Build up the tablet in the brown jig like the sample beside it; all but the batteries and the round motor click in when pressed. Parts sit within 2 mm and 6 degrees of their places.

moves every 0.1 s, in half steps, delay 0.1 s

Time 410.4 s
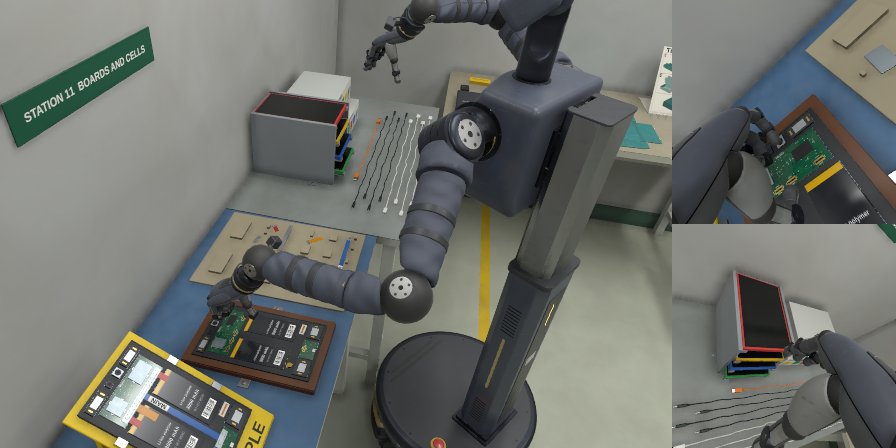C537 R534629603500600500432500574096t515488623i521606624m504606625r487607622l472604602e618592630 L448722457510599496594489467032t515486609i516420610m506457574r490460566l479461560e535657411

L493500596504514507500
L491500596503514505500
L493502594503514505500
L493512594504516507500
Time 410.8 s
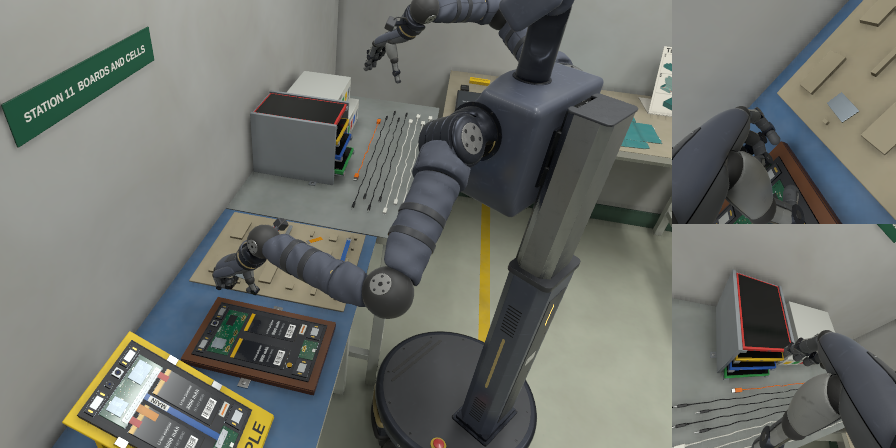C537 R535629603500600500432500574096t515488623i521606624m504606625r487607622l472604602e618592630 L446722478505600498590495457032t515486609i516420610m506457574r490460566l479461560e527661417

L494524592504514507500
L494532575503510505500
L496534556503508503500
L498524529
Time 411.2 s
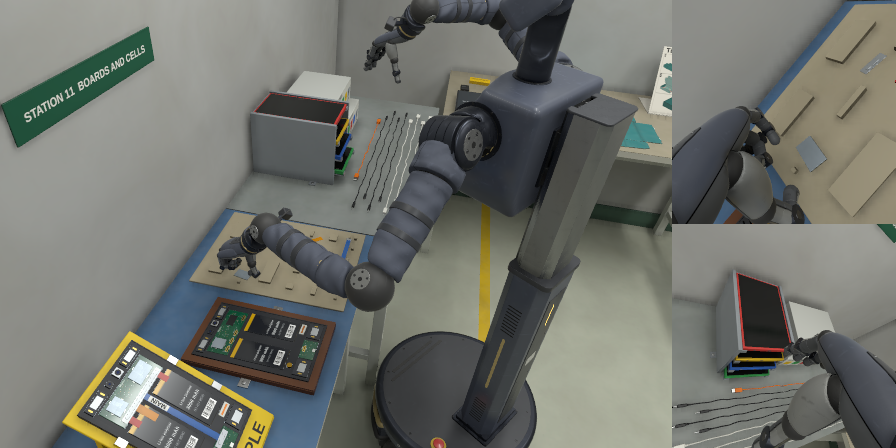C537 R535629603500600500432500574096t515488623i521606624m504606625r487607622l472604602e618592630 L445725495500600499586499449032t515486609i516420610m506457574r490460566l479461560e521667427

L500508508502502502500
hold
hold
L500518498500498500500
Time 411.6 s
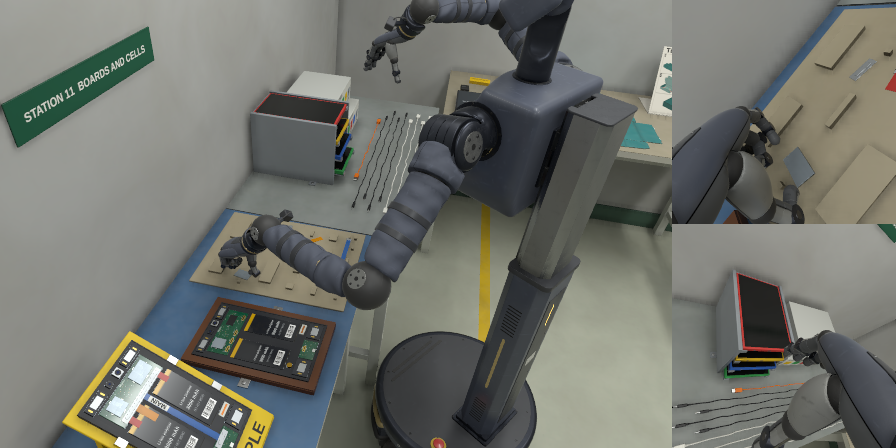C537 R535629603500600500432500573096t515488623i521606624m504606625r487607622l472604602e618592630 L444729501499600501584501446032t515486609i516420610m506457574r490460566l479461560e520670430

L497534497500496500500
L499534496
L500522498
L502512500
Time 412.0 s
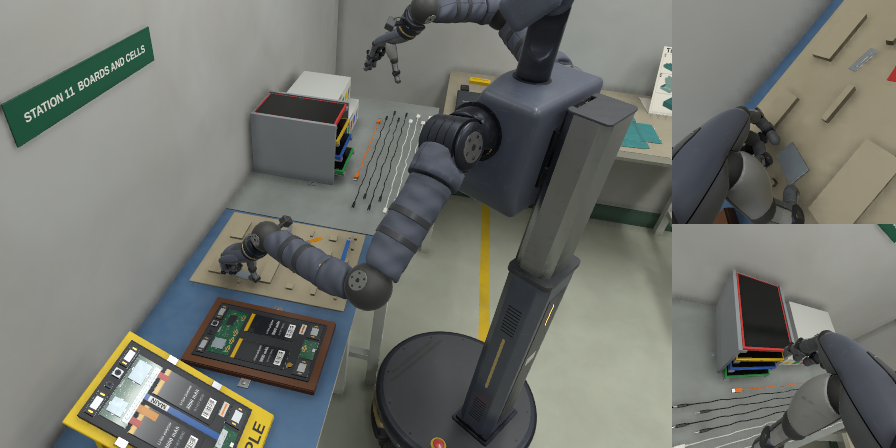C537 R534629603500600500432500574096t515488623i521606624m504606625r487607622l472604602e618592630 L444734500499600501585501447032t515486609i516420610m506457574r490460566l479461560e521672431

hold
hold
hold
Lt502495498i501505498
hold
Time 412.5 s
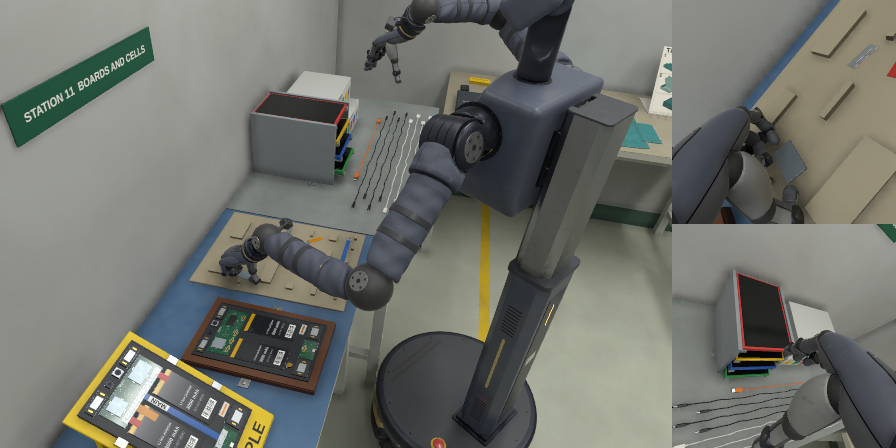C537 R535629603500600500432500574096t515488623i521606624m504606625r487607622l472604602e618592630 L444735500499600501585502448032t515486608i516420610m506457574r490460566l479461560e521672432

L500504500
Lt501495500i501505500
Lt500496500i500505500
Li500505500
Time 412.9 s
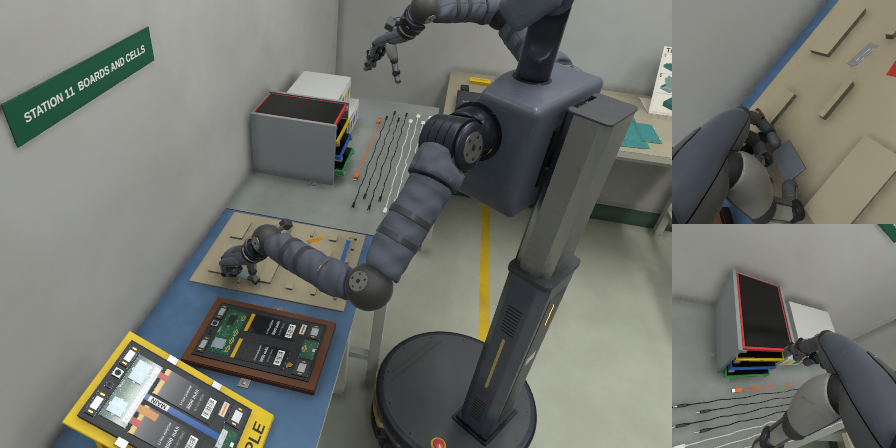C537 R535629603500600500432500574096t515488623i521606624m504606625r487607622l472604602e618592630 L444736500499600501585501448024t517481606i517425608m506457574r490460566l479461560e521673432

Lt500501499i500501499
Lt500498499i501503499m500500498r500500499l500500499
Lt500496499i501504499m500500497r500500497l501500497
Lt500496499m500500497
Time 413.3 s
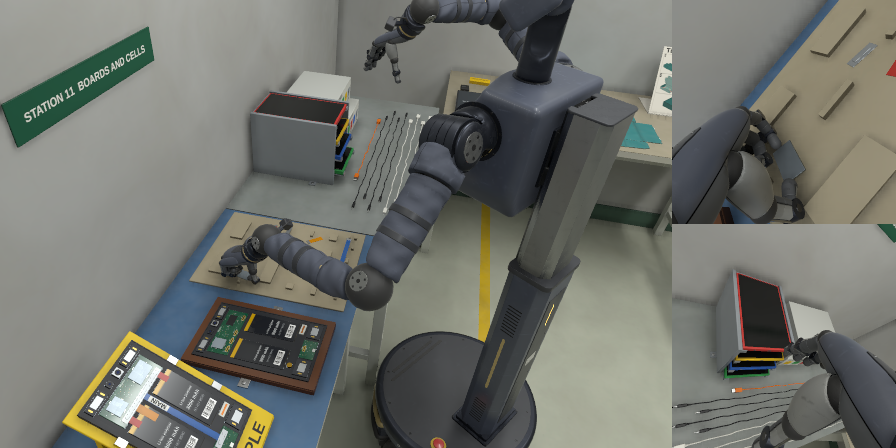C537 R535629603500600500432500574096t515488623i521606624m504606625r487607622l472604602e618592630 L444736500499600501585501448023t517480606i517428607m506457574r490460566l479461559e521673432

Lt500495499i500505499m500500497r500500497l501499497
Lm500500497r500500497l501500497
Lm500500497r500500497l500500498
Lm500500497r500500497l500500498
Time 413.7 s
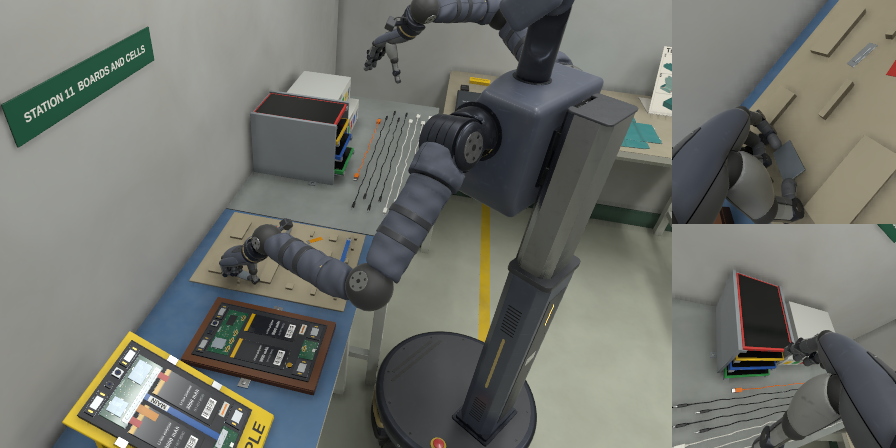C537 R535629603500600500432500574096t515488623i521606624m504606625r487607622l472604602e618592630 L444736500499600501585501448023t516480607i517428608m506457569r490460562l479460556e521673432

hold
L500498500m500500497r500499497l500499498
L500490500
L500482500m500500497l500499498
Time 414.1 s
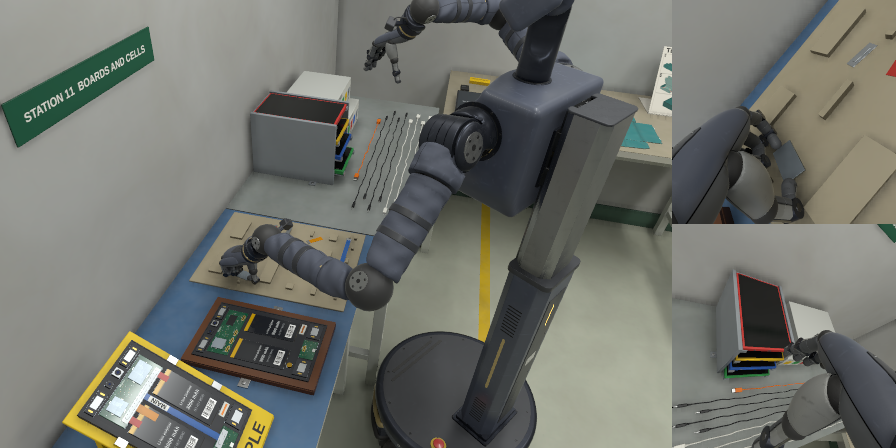C537 R535629603500600500432500574096t515488623i521606624m504606625r487607622l472604602e618592630 L444735500499600501585501447022t516480607i517428608m506456566r490460559l479460553e521673432

L500474500m500499498r499499499
L500464492500506500500
L499454478500518500500
L499460461500534498500r500499499l500499499
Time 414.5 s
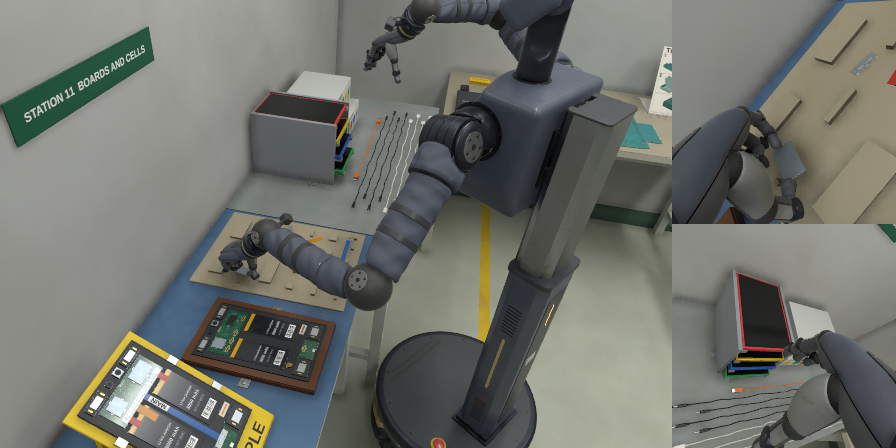C537 R535629603500600500432500574096t515488623i521606624m504606625r487607622l472604602e618592630 L444730499499600501584501446023t516480607i517428608m506456563r490459557l478459551e521670429

L501480449502548498500
L499494441502552498500
L498500437500552500500
L496498439500552500500
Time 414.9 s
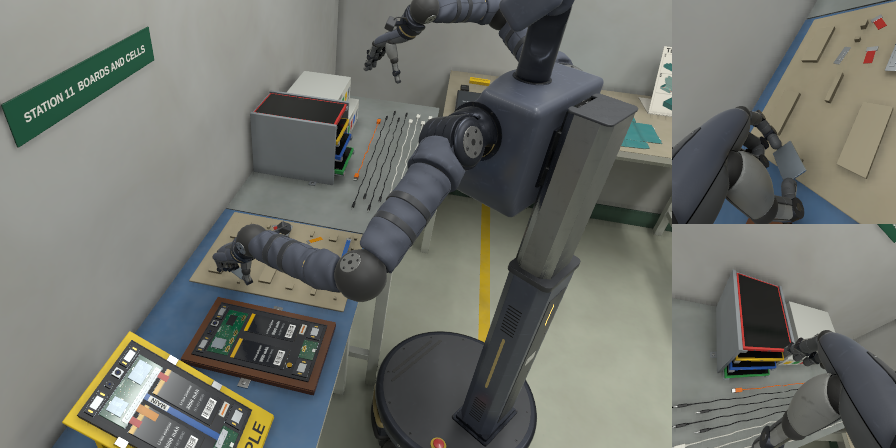C537 R535629603500600500432500573096t515488623i521606624m504606625r487607622l472604602e618592630 L444725489500600501563500423023t516480607i517428608m506456563r490458556l478458551e515652419

L501500440500554498500
L501500440500556500500
L500500438500558500500
L498500439500558500500
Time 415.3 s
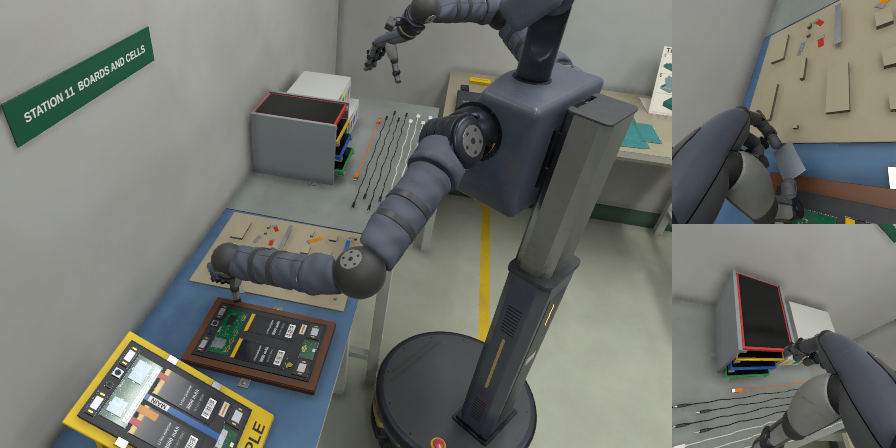C537 R535629603500600500432500574096t515488623i521606624m504606625r487607622l472604602e618592630 L444725476500600500529500404023t516480607i517428608m506456563r490458556l478458551e515652419

L498500439500556500500
L500506445500550500500
L500518457498540498500
L502522471498526498500
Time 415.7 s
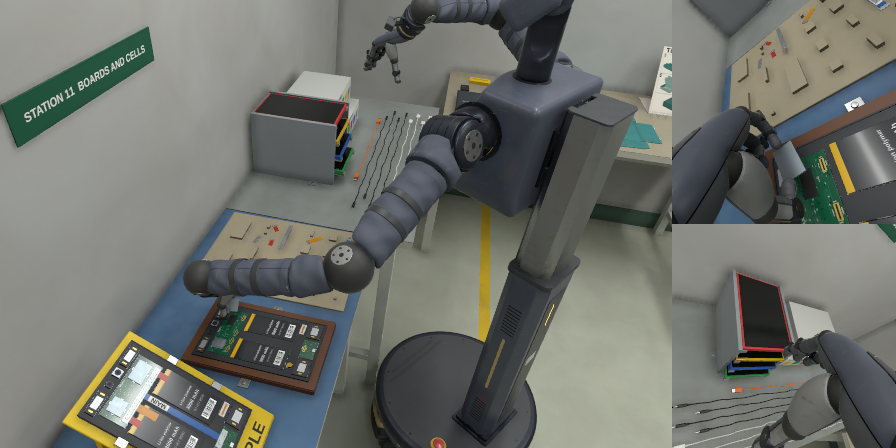C537 R534629603500600500432500574096t515488623i521606624m504606625r487607622l472604602e618592630 L443725463500600501488501401023t516480607i517428608m506456563r490458556l478458551e509653424

L501514487498512500500
hold
hold
hold
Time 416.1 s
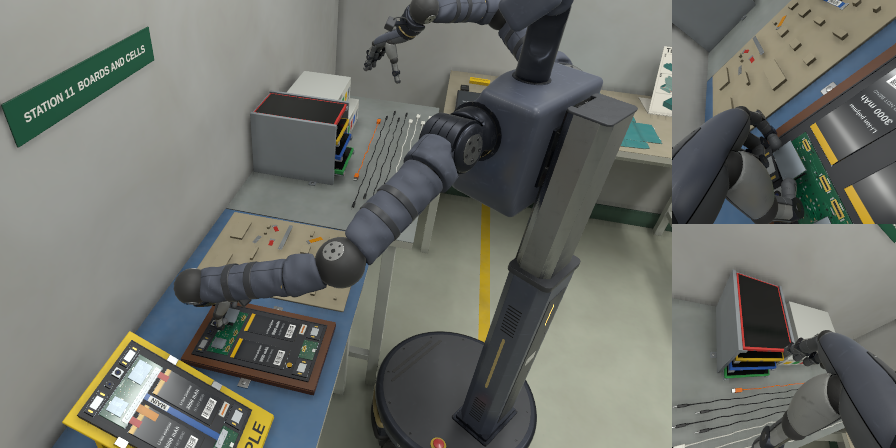C537 R534629603500600500432500574096t515488623i521606624m504606625r487607622l472604602e618592630 L443728459501600500476500403023t516480607i517428608m506456563r490458556l478458551e507654428

L498502500498504490500
L496504499496510480500
L494504501495512477500
L496504501493510479500
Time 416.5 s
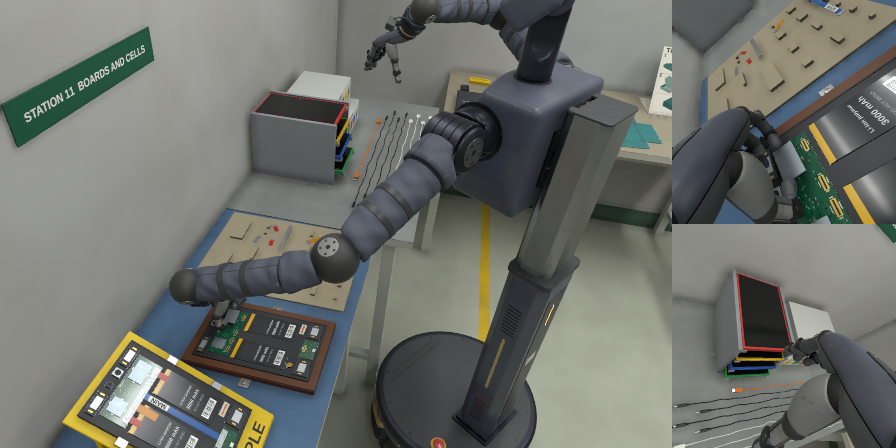C537 R535629603500600500432500574096t515488623i521606624m504606625r487607622l472604602e618592630 L444729459508600498473500404023t516480607i517428608m506456563r490458556l478458551e502655434

L500504502495506487500
L500504500
L500506500
L500508500
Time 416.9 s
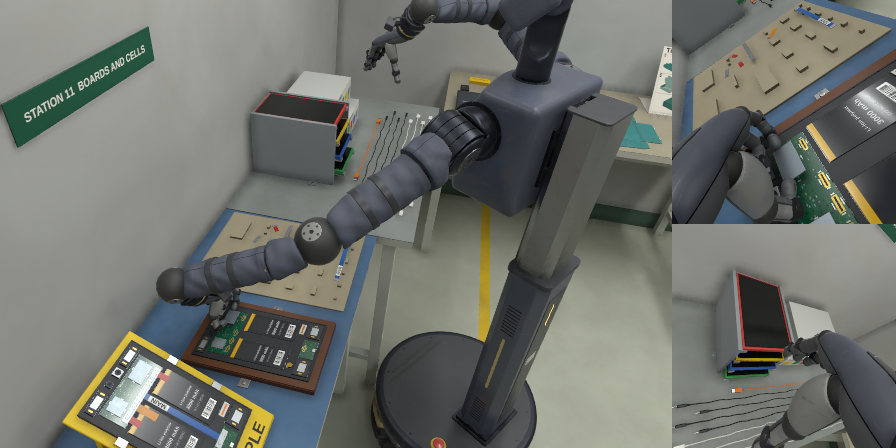C537 R534629603500600500432500574096t515488623i521606624m504606625r487607622l472604602e618592630 L443730459518598494469500405023t516480607i517428608m506456563r490458556l478458551e495655445

hold
hold
hold
hold
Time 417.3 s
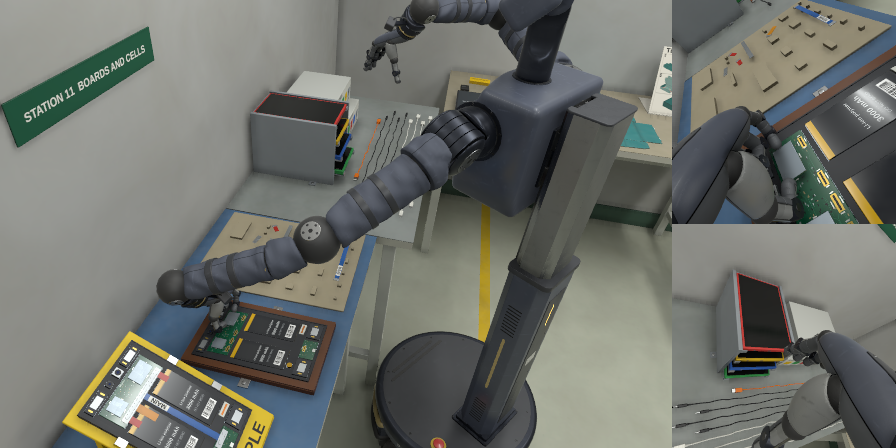C537 R534629603500600500432500573096t515488623i521606624m504606625r487607622l472604602e618592630 L443731459518598494468500405023t516480607i517428608m506456563r490458556l478458551e495656446

Lt500498499i500503499
Lt499500500i500501500
Lt500502500i500498500
Lt499503500i499497500
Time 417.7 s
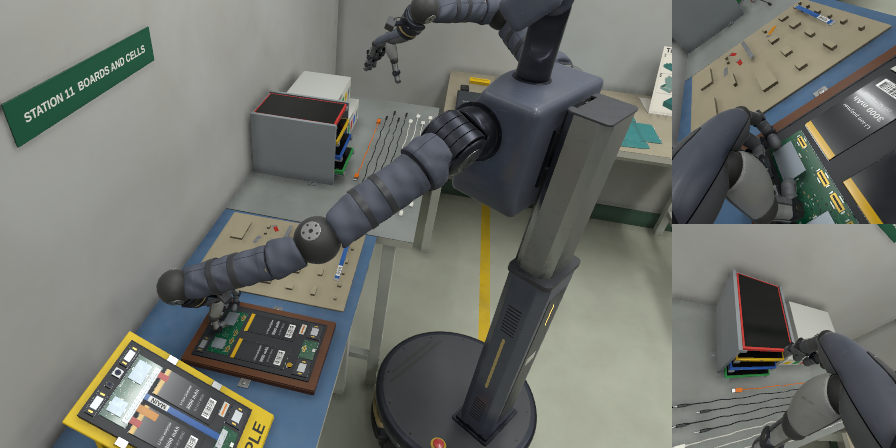C537 R534629603500600500432500574096t515488623i521606624m504606625r487607622l472604602e618592630 L443731459518598494469500405023t516480607i517428608m506456563r490458556l478458551e495656446

Lt500504501i500495500m500500501
Li500496500m500501505r500502503l500501501
Lt500502500m500502507r500502506l501502505
Lm500501507r500501505l500502504
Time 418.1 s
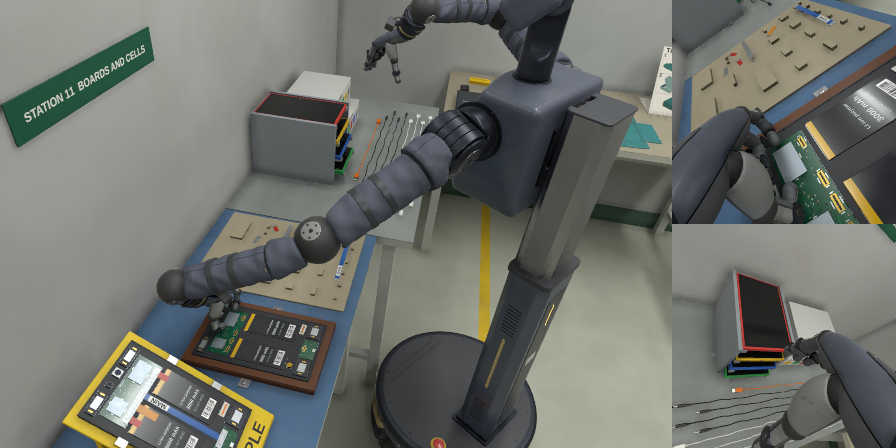C537 R535629603500600500432500574096t515488623i521606624m504606625r487607622l472604602e618592630 L443731459518598494469500405029t516484608i516423608m506456566r490459558l478459551e495656446

Lm500500506r500500503l501501506
Lm500499504r500500502
Lr500500502l501500504
Lr500500502l500500502
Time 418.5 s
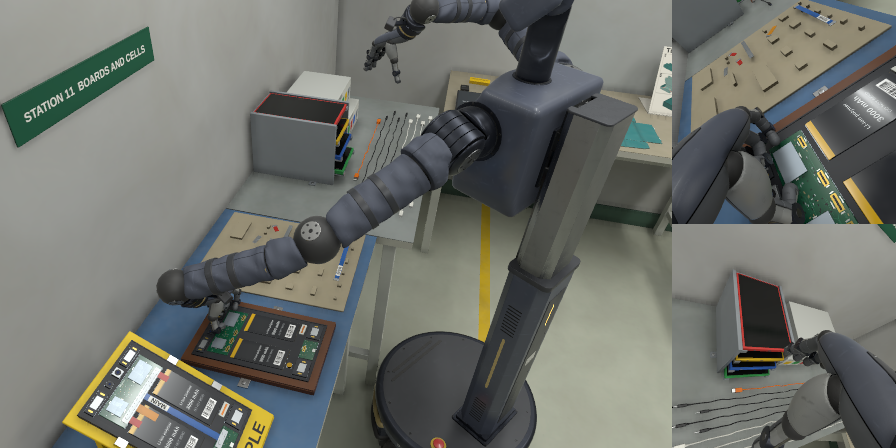C537 R535629603500600500432500574096t515488623i521606624m504606625r487607622l472604602e618592630 L443731459518598494469500405030t516484607i516422608m506456574r490460563l479461558e495656446

Lr500500502
Lr500500502
Lr500500502
L499494496499500504500t499506508i499491512
L500480490497500513500t499508512i499492512
L499470480494502518500i499494509
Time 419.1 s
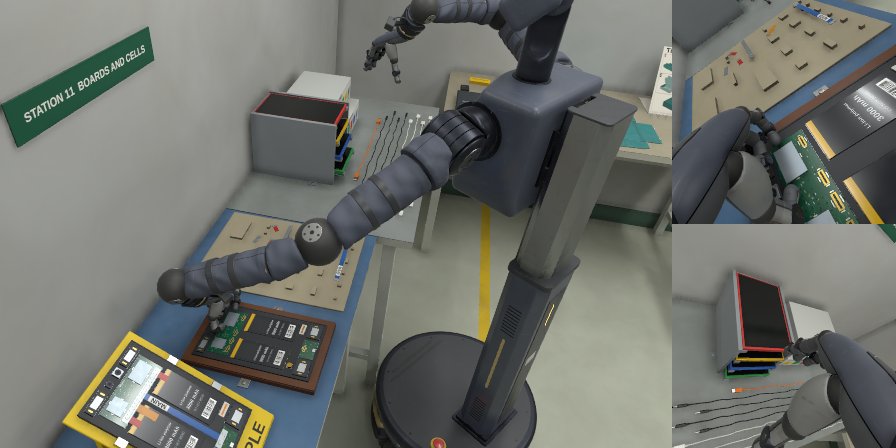C537 R534629603500600500432500574096t515488623i521606624m504606625r487607622l472604602e618592630 L443730458515599494469499405035t516488612i516418615m506456574r490460566l478461559e496656444

L498470474492502518500i500497503
L493476469492500520500t500501501i500499500
L492490467492500520500
L496500474495502515500t500501500e514478470
